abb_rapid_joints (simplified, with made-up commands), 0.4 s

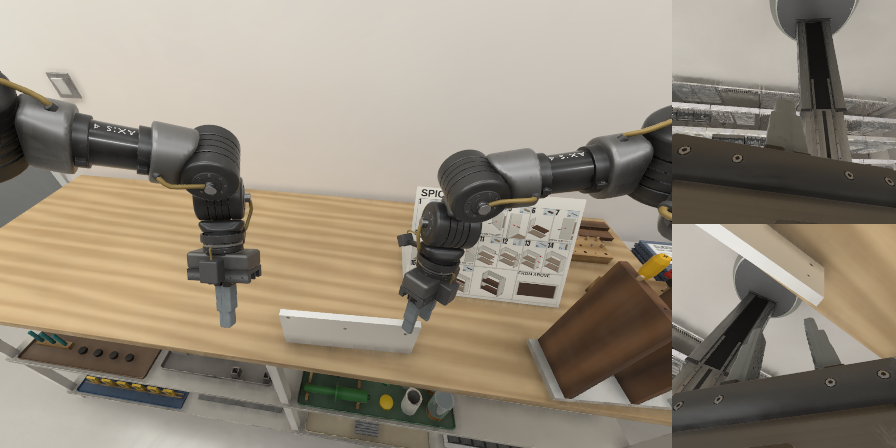R joints 101 33 -110 120 -67 16 -38, 403 -185 193, -24 14 -96, 54 -81 -25, 45. L joints 110 16 -121 102 -70 48 -26, 400 161 248, -57 3 -82, -23 -96 12, 0. Torso joints 855. Base. Head -4 42. Camera 134 -7 698, 74 -6 -67, -8 -100 0
T_ROB_R: MoveAbsJ [101.2,33.0,-109.7,119.7,-66.7,16.1,-38.3], v10, fine, tool0;
T_ROB_R: g_MoveTo 45.2;
T_ROB_L: MoveAbsJ [110.0,16.0,-120.9,101.7,-69.8,48.4,-26.2], v10, fine, tool0;
T_ROB_L: g_MoveTo 0.0;
Set_torso [855.2];
Set_base [0.0,0.0,0.0];
Set_head [-4.4,42.1];

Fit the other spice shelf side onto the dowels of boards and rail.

T_ROB_R: MoveAbsJ [101.7,19.0,-111.5,115.9,-66.0,7.1,-58.2], v200, fine, tool0;
T_ROB_L: MoveAbsJ [110.2,15.7,-121.0,101.4,-70.0,48.8,-26.5], v10, fine, tool0;
T_ROB_L: g_MoveTo 0.3;
Set_torso [854.0];
Set_base [0.1,0.0,0.0];
